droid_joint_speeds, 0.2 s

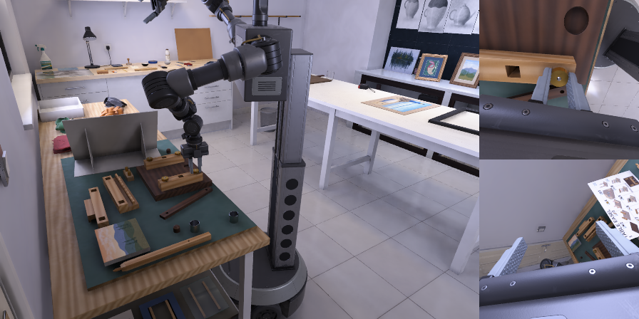R joints 148 61 -113 107 -44 25 -1, 550 -283 722, 60 62 -50, -1 -63 -78, 110. L joints 78 13 -126 117 -59 -28 -64, 336 133 92, 0 0 -100, -96 -28 0, 25. Torso joints 921. Base. Camera 296 1377 736, -11 -89 -43, -99 12 1

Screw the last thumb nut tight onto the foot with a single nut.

[0.00, 0.00, 0.00, -0.01, 0.00, 0.00, 0.00, 0.00, 0.03, -0.02, -0.04, -0.02, 0.06, 0.07, -2.00, 0.86, -0.001, 0.000, 0.000, 0.00]
